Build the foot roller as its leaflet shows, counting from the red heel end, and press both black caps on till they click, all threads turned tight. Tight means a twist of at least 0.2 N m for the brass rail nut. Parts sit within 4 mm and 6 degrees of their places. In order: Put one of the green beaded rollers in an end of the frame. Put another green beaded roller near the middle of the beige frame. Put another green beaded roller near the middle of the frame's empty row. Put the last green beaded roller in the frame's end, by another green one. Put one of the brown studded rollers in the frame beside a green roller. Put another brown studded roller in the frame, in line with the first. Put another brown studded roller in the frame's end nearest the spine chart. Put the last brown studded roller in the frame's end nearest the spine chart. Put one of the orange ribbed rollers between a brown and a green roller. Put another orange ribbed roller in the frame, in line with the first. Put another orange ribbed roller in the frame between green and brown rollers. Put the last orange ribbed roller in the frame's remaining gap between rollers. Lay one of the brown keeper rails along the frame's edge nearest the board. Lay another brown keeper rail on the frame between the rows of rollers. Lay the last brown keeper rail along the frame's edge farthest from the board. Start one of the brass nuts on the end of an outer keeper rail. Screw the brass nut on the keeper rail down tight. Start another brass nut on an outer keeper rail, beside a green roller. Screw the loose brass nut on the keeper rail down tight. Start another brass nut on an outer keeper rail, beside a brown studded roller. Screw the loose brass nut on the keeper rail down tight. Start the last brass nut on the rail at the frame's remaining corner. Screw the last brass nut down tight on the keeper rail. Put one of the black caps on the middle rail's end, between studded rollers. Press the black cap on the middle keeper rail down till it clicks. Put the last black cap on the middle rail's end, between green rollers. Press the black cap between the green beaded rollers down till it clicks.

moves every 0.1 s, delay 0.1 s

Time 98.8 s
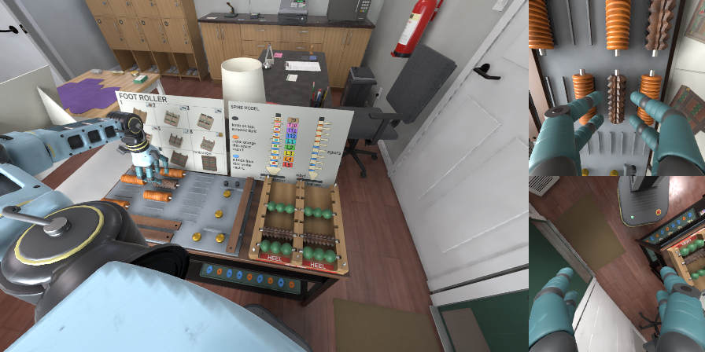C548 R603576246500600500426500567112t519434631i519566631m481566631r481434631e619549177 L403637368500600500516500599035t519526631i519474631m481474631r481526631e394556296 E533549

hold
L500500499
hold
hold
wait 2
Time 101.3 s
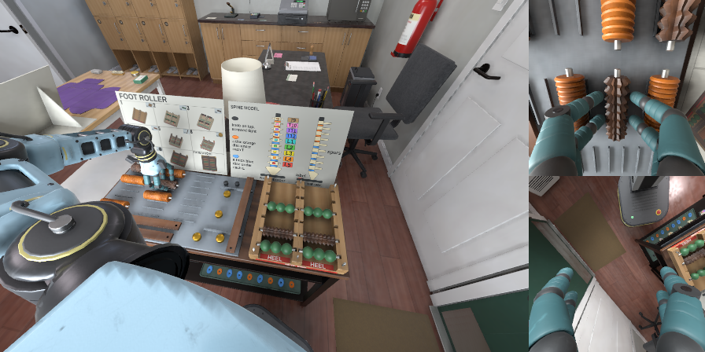C548 R603576246500600500426500567112t519434631i519566631m481566631r481434631e619549177 L405646367500600500516500599032t519524631i519476631m481477632r481524631e396557299 E533549

Lt500499500i500505500m500501500r500495500
Lt500498499i500503499m500505498r500496499
Lt500494498i500509497m500512496r500490497
L500498499t500489497i500515495m500518494r500484495
L500489499t500489497i500516495m500518494r500483494
L501477499
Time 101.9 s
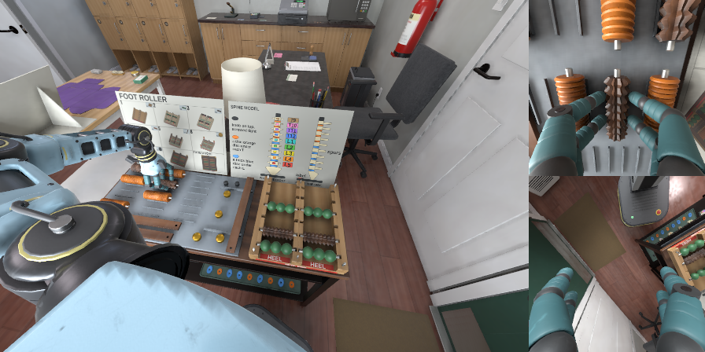C548 R603576246500600500426500567112t519434631i519566631m481566631r481434631e619549177 L405645367500600500516500599028t519522631i519478631m481478631r481523631e396557299 E533549

L507461499
L515452498
L532458496
L548472495
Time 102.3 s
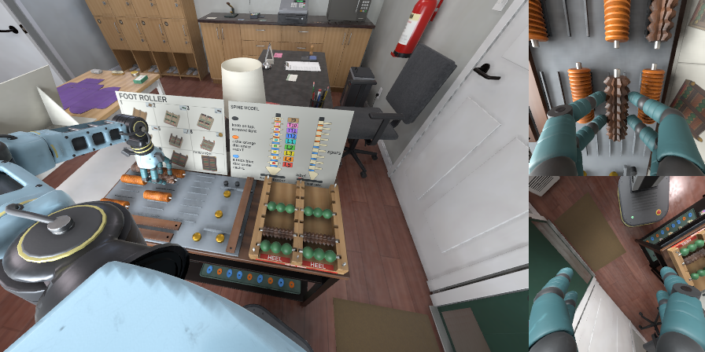C548 R603576246500600500426500567112t519434631i519566631m481566631r481434631e619549177 L408633367500600501515499599028t519522631i519478631m481478631r481522631e394555295 E533549

L560486495e504503510
L566494495e507505517
L568497494e511506521
L568498493
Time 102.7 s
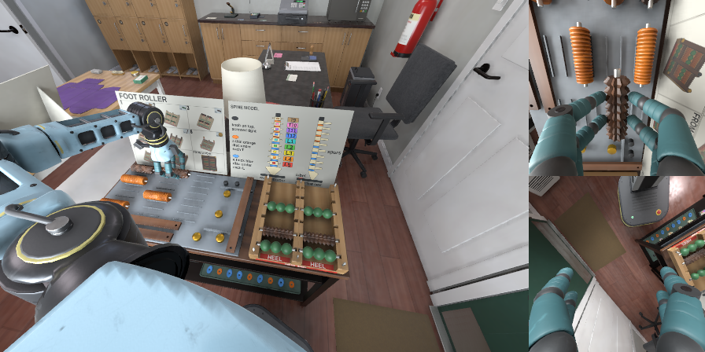C548 R603576246500600500426500567112t519434631i519566631m481566631r481434631e619549177 L431628366500600500515500599028t519522631i519478631m481478631r481522631e396556299 E533549

L568499493
L567499493
L568499493
L568499494
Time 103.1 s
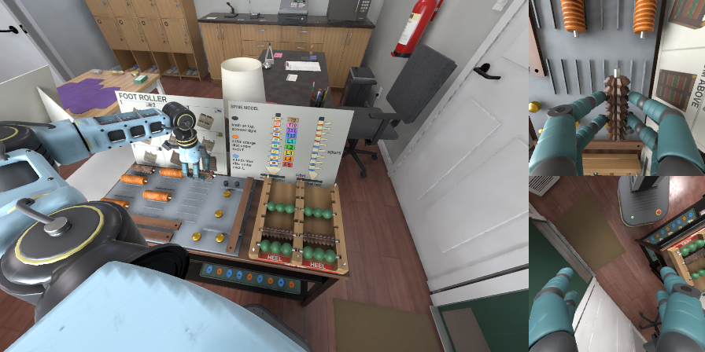C548 R603576246500600500426500567112t519434631i519566631m481566631r481434631e619549177 L451628364499600500515500599028t519522631i519478631m481478631r481522631e402557309 E533549

L568499493
L567499493e536504535
L567499493
L567499494
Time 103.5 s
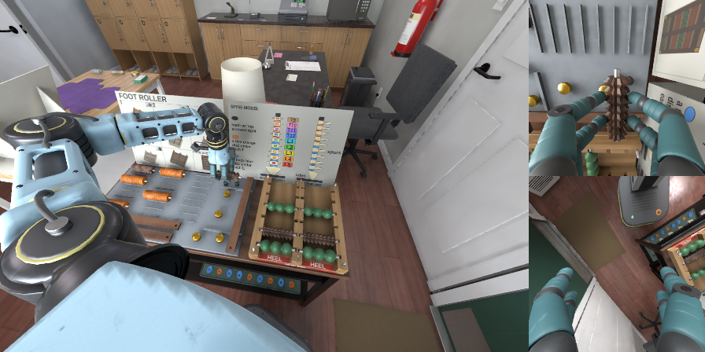C548 R603576246500600500426500567112t519434631i519566631m481566631r481434631e619549176 L477628362500600500515500599028t519522631i519478631m481478631r481522631e414559321 E533549

L567499494
L567499494
L567499493
L568499493
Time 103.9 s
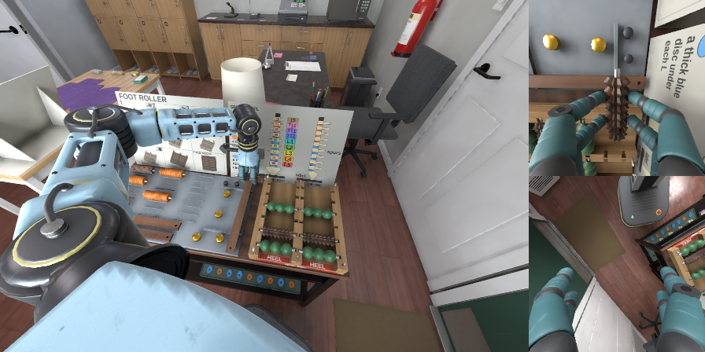C548 R603576246500600500426500567112t519434631i519566631m481566631r481434631e619549176 L497628360499600500516500599028t519522631i519478631m481478631r481522631e430561330 E533549

L568499493
L567499494
L567499494e564502508
L567499494e565501503
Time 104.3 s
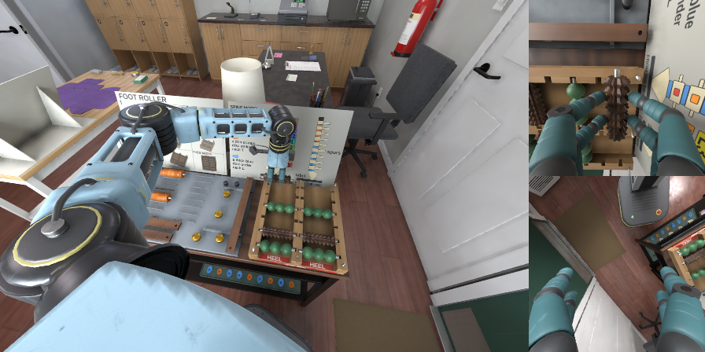C548 R603576246500600500426500567112t519434631i519566631m481566631r481434631e618549176 L523628358499600499515501599028t519522631i519478631m481478631r481522631e451563335 E533549

L566499494
L564500494
L555504495
L544510496
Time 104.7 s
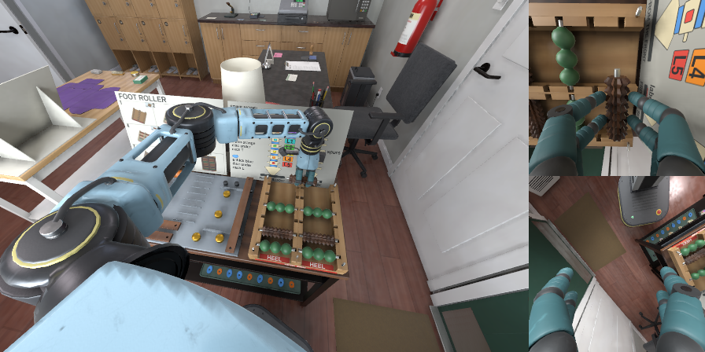C548 R603576246500600500426500567112t519434631i519566631m481566631r481434631e618549176 L544629357499600499515501599028t519522631i519478631m481478631r481522631e472564334 E533549

L527513497
L513513499
L503509500
hold
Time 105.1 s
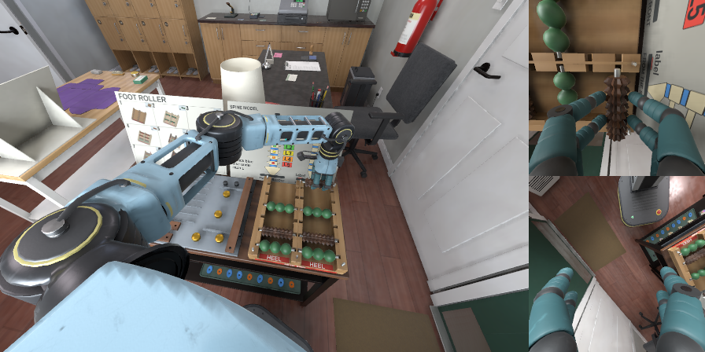C548 R602576246500600500426500567112t519434631i519566631m481566631r481434631e618549176 L551633356500600500515501599028t519522631i519478631m481478631r481522631e480566331 E533549

hold
L499500500
hold
hold
hold
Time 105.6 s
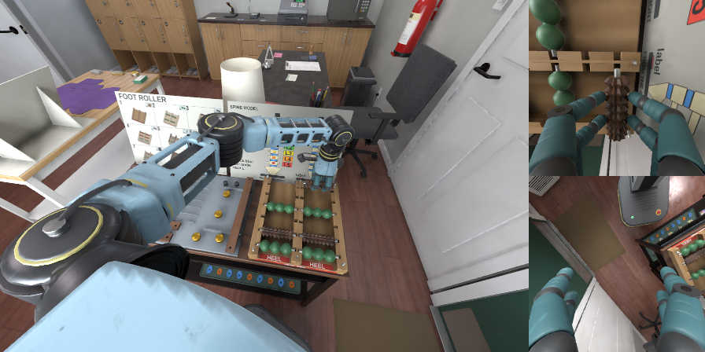C548 R603576246500600500426500567112t519434631i519566631m481566631r481434631e618549176 L552634356500600500516500599028t519522631i519478631m481478631r481522631e480566331 E533549

hold
hold
L498499500
L497499500
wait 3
L499506499500501500500
L499513499
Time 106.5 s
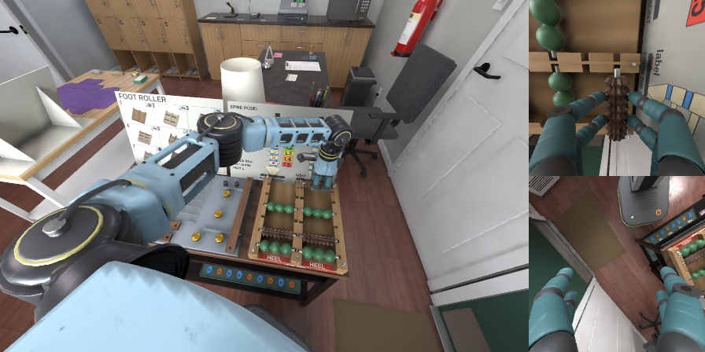C548 R603576246500600500426500567112t519434631i519566631m481566631r481434631e618549176 L551634356500600500516500599028t519522631i519478631m481478631r481522631e480567331 E533549

L499518499
L499518499
L499515499
L499511499
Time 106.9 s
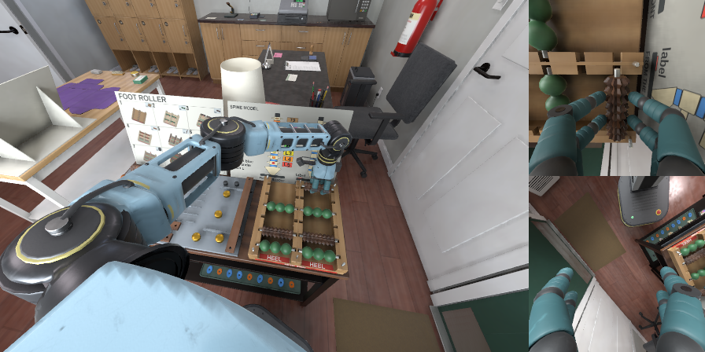C548 R603576246500600500426500567112t519434631i519566631m481566631r481434631e618549176 L552640356500600500516500599028t519522631i519478631m481478631r481522631e481569330 E533549

L498506500
hold
hold
L499500499
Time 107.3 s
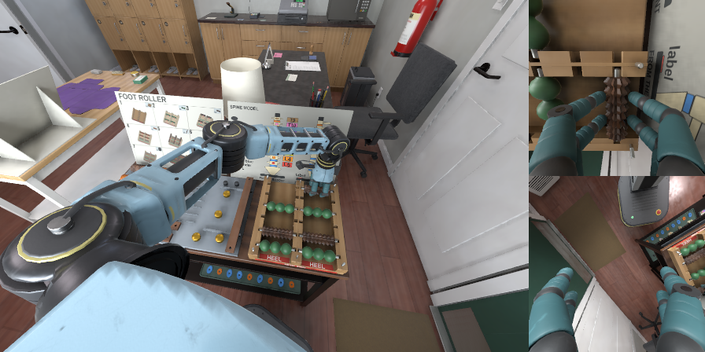C548 R603576246500600500426500567112t519434631i519566631m481566631r481434631e618549176 L551642356500600500516500599028t519522631i519478631m481478631r481522631e481570330 E533549

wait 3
Lt500495499i500508498m500509498r500492498
Lt500499500i500499500m500501500r500500499
Lt500502500i500498500m500498500r500502500
L499498500t500503500i500497500m500497500r500503500
L499491500
L499481500r500501500
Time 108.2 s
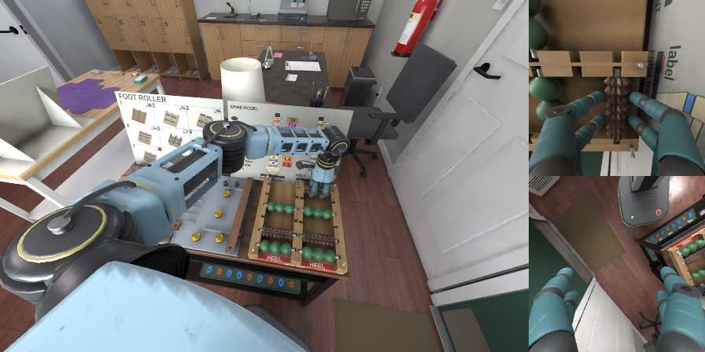C548 R603576246500600500426500567112t519434631i519566631m481566631r481434631e618549176 L552642356500600500516500599034t519525631i519475631m481476632r481525631e481570330 E533549

L498466500m500499500
L498454500
L499446499
L499444499
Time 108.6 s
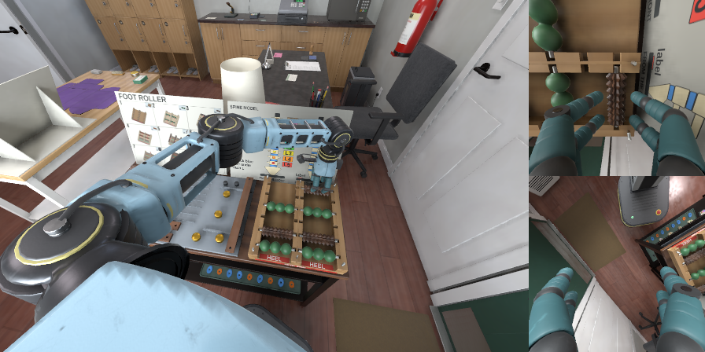C548 R603576246500600500426500567112t519434631i519566631m481566631r481434631e618549176 L552630356500600500516500599035t519526631i519474631m481475632r481526631e479564332 E533549

L498449499
L499456499
L499468500
L499479500
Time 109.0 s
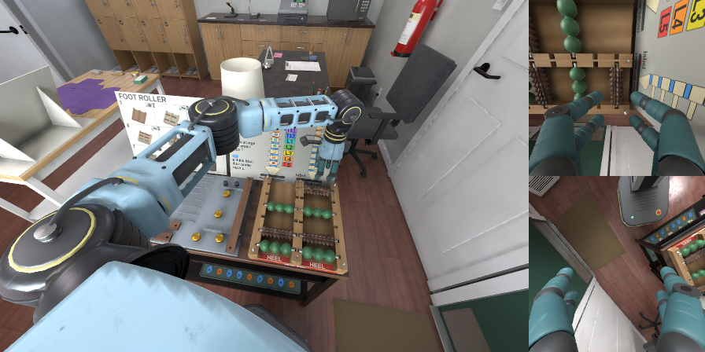C548 R603576246500600500426500567112t519434631i519566631m481566631r481434631e618549176 L552612356500600500516500599035t519526631i519474631m481474632r481526631e478557332 E533549

L499489499
L499494499
hold
hold
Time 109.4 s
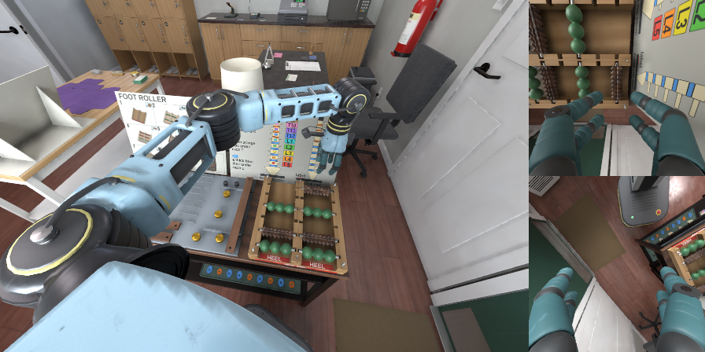C548 R603576246500600500426500567112t519434631i519566631m481566631r481434631e618549176 L552610356500600500516500599035t519526631i519474631m481474632r481526631e478556332 E533549

hold
L498500500 B500501500
B496509500
B490522501
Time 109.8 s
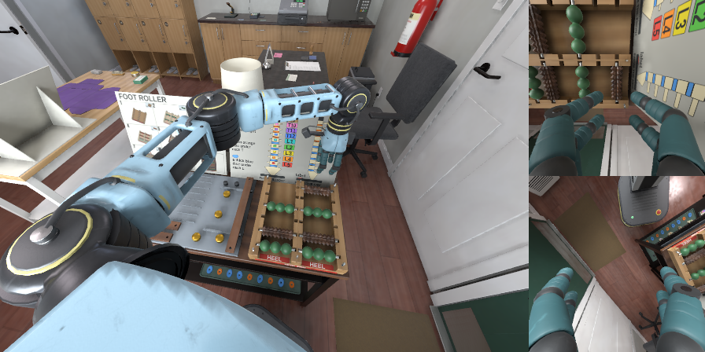C548 R602576246499600500426499567112t519434631i519566631m481566631r481434631e617549176 L551610356499600500516500599035t519526631i519474631m481474632r481526631e478556332 E533549

B485533501
B484536501
B487528501
B494514500
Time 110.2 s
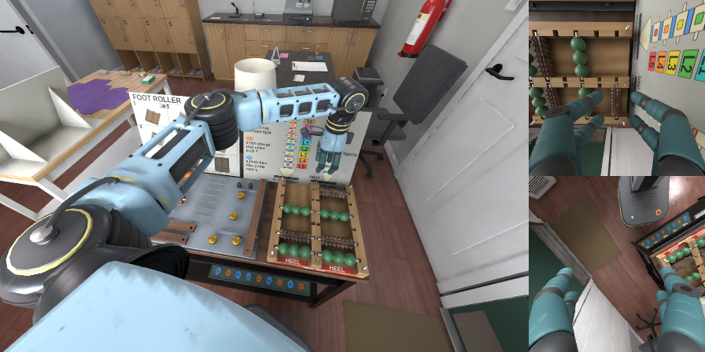C548 R603575245501600500426501567112t519434631i519566631m481566631r481434631e622549176 L553609356501600500516500599035t519526631i519474631m481474632r481526631e482556332 E533549

hold
hold
hold
hold
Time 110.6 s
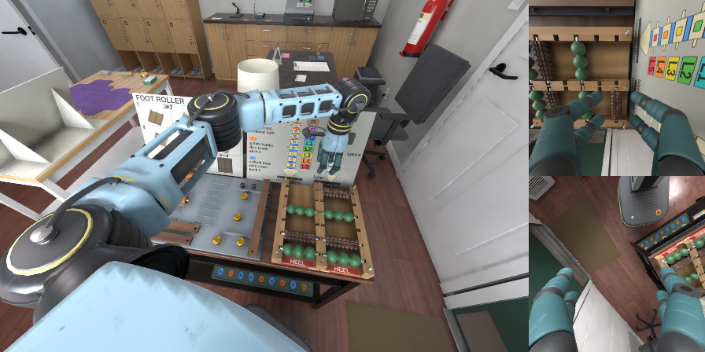C548 R602576246499600500426499567112t519434631i519566631m481566631r481434631e617549177 L551610356499600500516500599035t519526631i519474631m481474632r481526631e477556332 E533549

hold
hold
hold
hold
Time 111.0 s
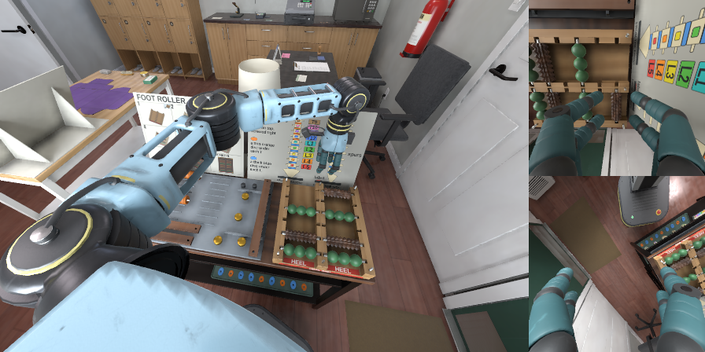C548 R603576246500600500426500567112t519434631i519566631m481566631r481434631e618549176 L552610356500600500516500599035t519526631i519474631m481474632r481526631e478556332 E533549

hold
hold
hold
hold
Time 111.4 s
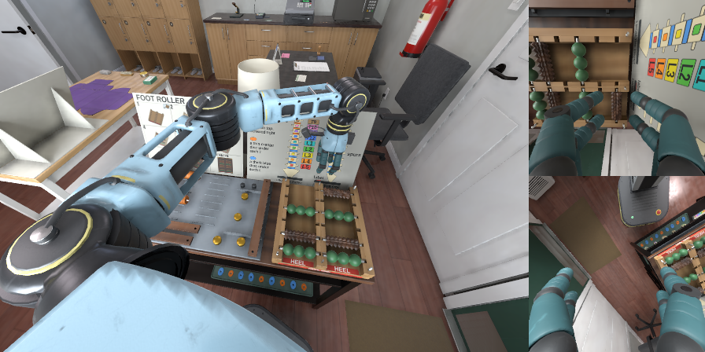C548 R603576246500600500426500567112t519434631i519566631m481566631r481434631e618549176 L552610356500600500516500599035t519526631i519474631m481474632r481526631e478556332 E533549

hold
R499504500e500504501 L499504499e501505499
R499512499e500512501 L499512499e501513500
R498521499e500522501 L498521500e501522500
R499527500e501527501 L499527500e501528500
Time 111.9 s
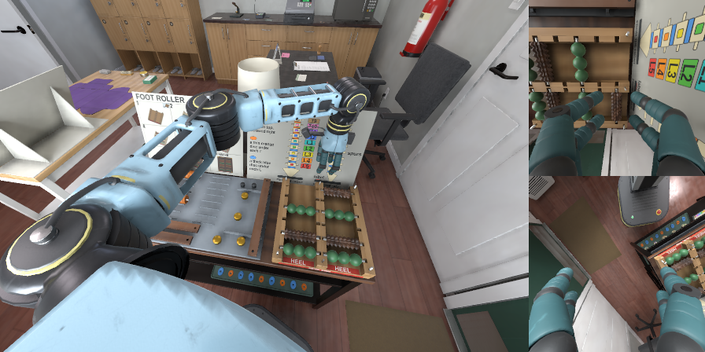C548 R603576246500600500426500567112t519434631i519566631m481566631r481434631e618550176 L552610356500600500516500599035t519526631i519474631m481474632r481526631e478557332 E533549

R499528500e501527501 L499528500e501529500
R499524500e500524501 L499525499e501525500
R498516499e500518501 L498516499e501518500
R498507499
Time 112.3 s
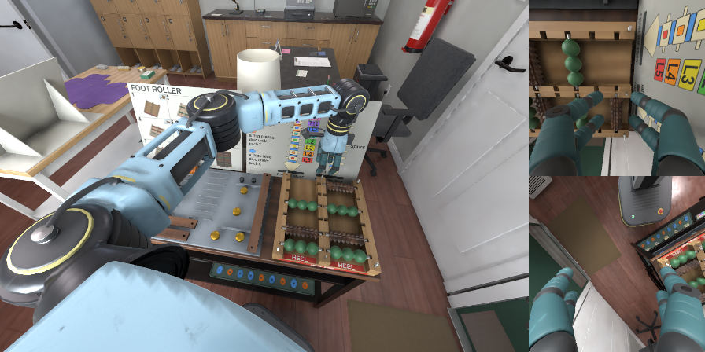C548 R603576246500600500426500567112t519434631i519566631m481566631r481434631e618549176 L552610356500600500516500599035t519526631i519474631m481474632r481526631e478556332 E533549

hold
hold
hold
L489501502t500503500i500497500m500497499r500503500
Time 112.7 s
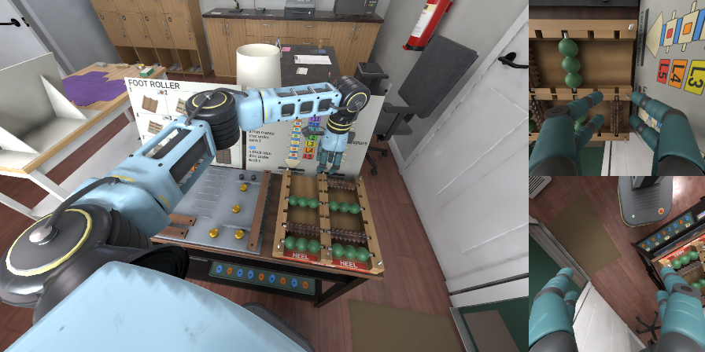C548 R603575246500600500426500567112t519434631i519566631m481566631r481434631e618549176 L551609356500600500516500599035t519526631i519474631m481474632r481526631e478556332 E533549

L477501504
L459501507
L445502509m500499500
L435502511
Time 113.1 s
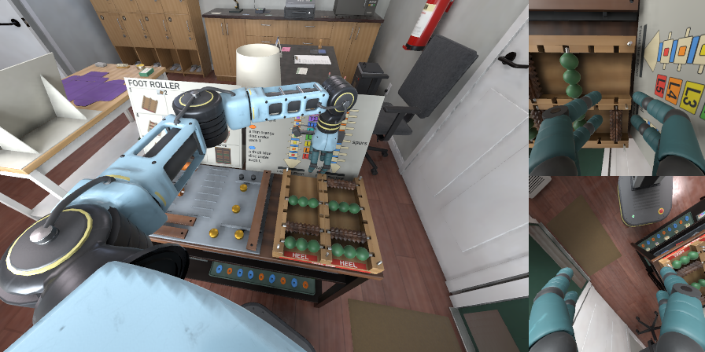C548 R602575246500600500426500567112t519434631i519566631m481566631r481434631e618549176 L541610358500600501516499599041t519529631i519472631m481472631r481528631e467556335 E533549

L431502511
L430502512
L430502512
L430503512
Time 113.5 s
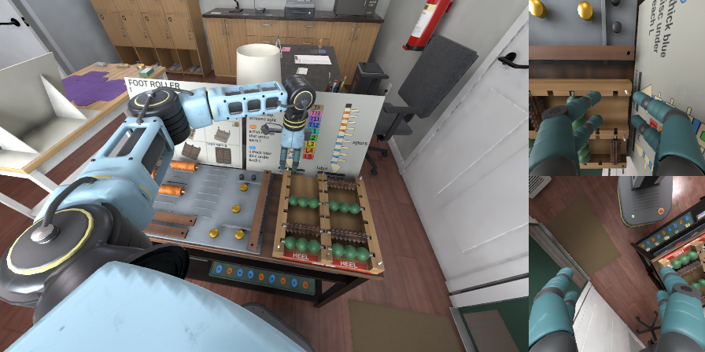C548 R603575246500600500426500567112t519434631i519566631m481566631r481434631e618549176 L515611363501600501516499599041t519529631i519472631m481472631r481528631e445557335 E533549

L429503512
L429503512
L429502512
L430502512
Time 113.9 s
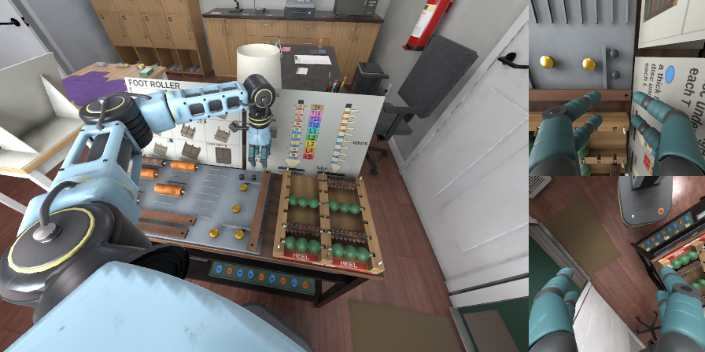C548 R603575246500600500426500567112t519434631i519566631m481566631r481434631e619549176 L494612367501600500516499599041t519529631i519472631m481472631r481528631e427557329 E533549

L430502511
L430502511
L430502511
L430502511
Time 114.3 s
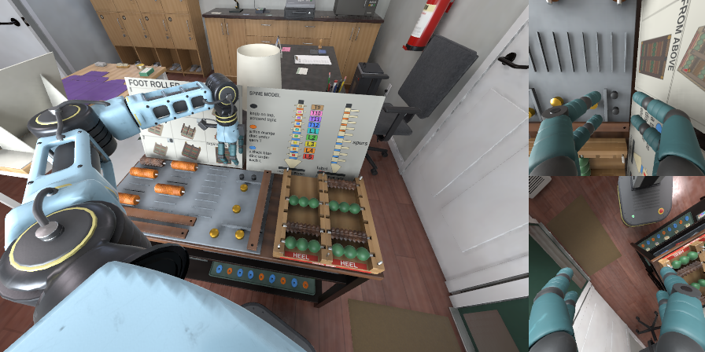C548 R603575246500600500426500567112t519434631i519566631m481566631r481434631e619549176 L468613371501600500516500599041t519529631i519472631m481472631r481528631e413557320 E533549

L431502512
L431502512
L431502512
L431502511
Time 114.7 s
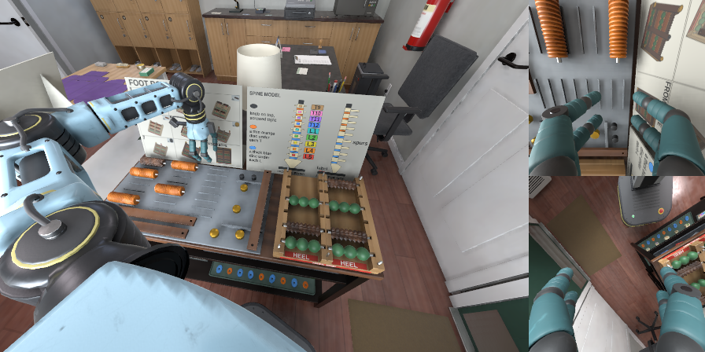C548 R603575246500600500426500567112t519434631i519566631m481566631r481434631e619549176 L448614375501600500516500599041t519529631i519472631m481472631r481528631e404557312 E533549

R500500499 L431502511
L431502511
L431502511
L431502511
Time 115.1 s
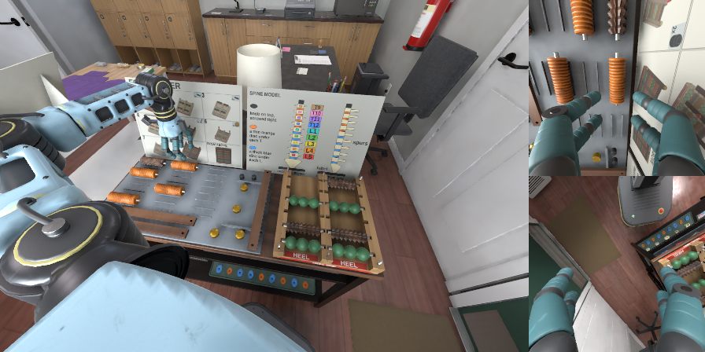C548 R603575246500600500426500567112t519434631i519566631m481566631r481434631e619549177 L424614379501600500517500599041t519529631i519472631m481472631r481528631e400556306 E533549

L431502511
L432502511
L435504511
L445513509
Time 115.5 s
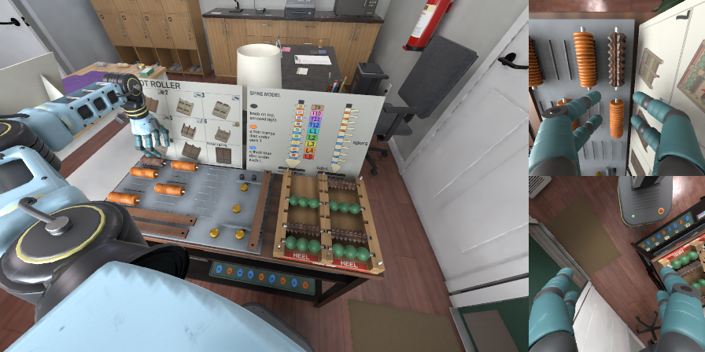C548 R603575246500600500426500567112t519434631i519566631m481566631r481434631e619549177 L401616383501600500516500599041t519529631i519472631m481472631r481528631e401556307 E533549

L459521507
L476522504
L488518502
L496511500
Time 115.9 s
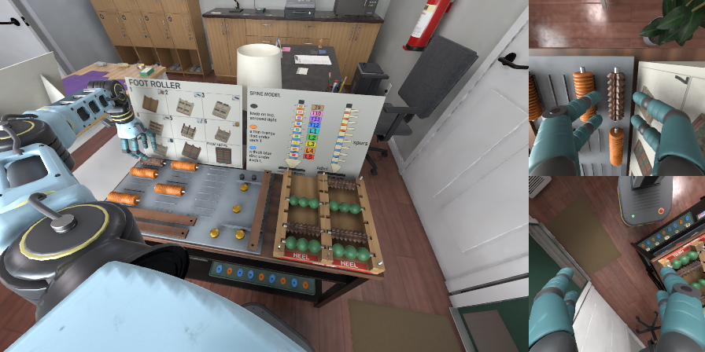C548 R603575246500600500426500567112t519434631i519566631m481566631r481434631e619549176 L390623385501600500516500599041t519529631i519472631m481472631r481528631e403557310 E533549

hold
hold
L501500499500499500500
hold
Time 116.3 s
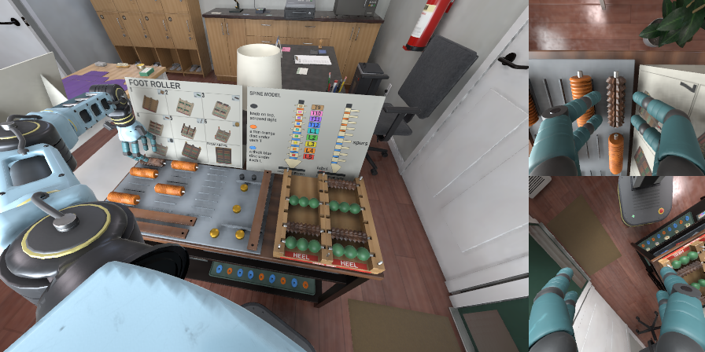C548 R603575246500600500426500567112t519434631i519566631m481566631r481434631e619549177 L390624385500600500516500599041t519529631i519472631m481472631r481528631e404558311 E533549

hold
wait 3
L501499498
L502499498
hold
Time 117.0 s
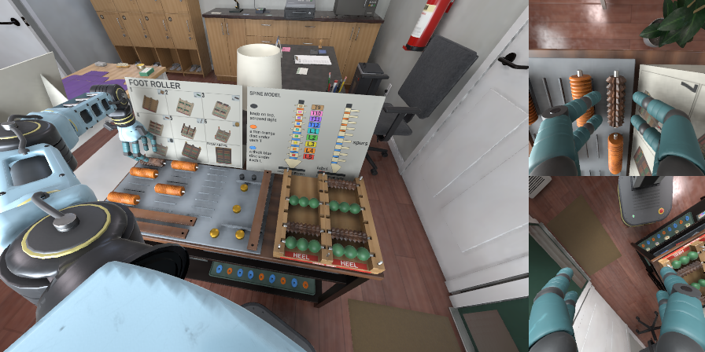C548 R603575246500600500426500567112t519434631i519566631m481566631r481434631e619549176 L390624385500600500516500599041t519529631i519472631m481472631r481528631e403558310 E533549

hold
hold
L503509498502501500500
L505518496503501500500
L505521496504500499500
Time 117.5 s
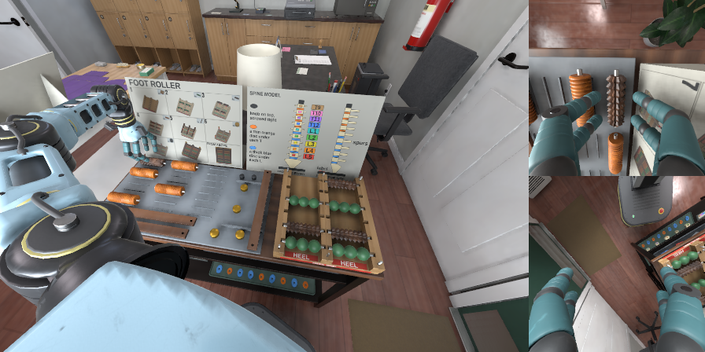C548 R603575246500600500426500567112t519434631i519566631m481566631r481434631e619549177 L391627385500600501516499599041t519529631i519472631m481472631r481528631e403558310 E533549

L503518497504500499500
L501511498505500499500
L500506498505500499500
hold
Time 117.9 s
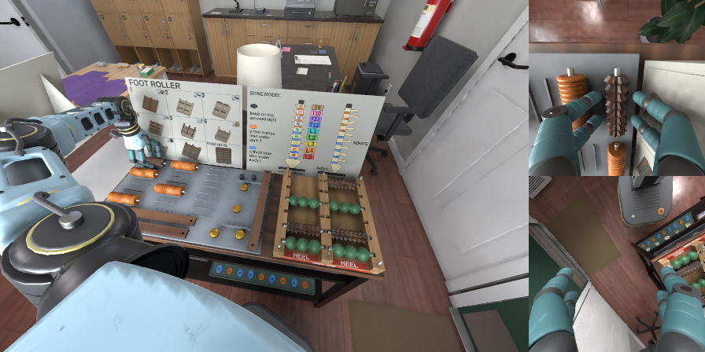C548 R603575246500600500426500567112t519434631i519566631m481566631r481434631e619549176 L392632384501600506516493598041t519529631i519472631m481472631r481528631e401557307 E533549

hold
hold
hold
Lt500495500i500505500m500505500r500495500
hold
